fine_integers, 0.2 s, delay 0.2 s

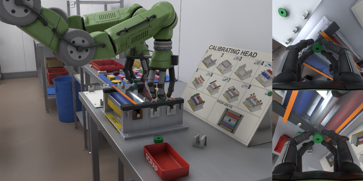R 517 -125 117, 0 0 -100, 80 60 0, 20, tips 19 -18 147, 18 18 147, -18 18 147, -18 -18 146. L 520 95 117, 0 0 -100, 65 -76 0, 20, tips 18 18 147, 18 -18 146, -18 -18 146, -18 18 146. Base. Camera 98 -925 381, 36 89 -27, 93 -38 0
51716,-12499,11661,-14085,-28072,5,2021,1860,-1800,14683,1842,1821,14666,-1842,1791,14678,-1842,-1820,14631,52032,9500,11685,29495,10809,-29,1991,1842,1794,14669,1842,-1797,14643,-1842,-1817,14643,-1842,1795,14636,0,0,0

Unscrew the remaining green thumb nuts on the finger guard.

51710,-12553,11704,-25050,-18927,31,1703,1860,-1500,14683,1842,1621,14666,-1842,1491,14678,-1842,-1620,14631,51957,9529,11717,31196,-3376,-28,1674,1842,1494,14669,1842,-1597,14643,-1842,-1617,14642,-1842,1595,14636,0,8,-2
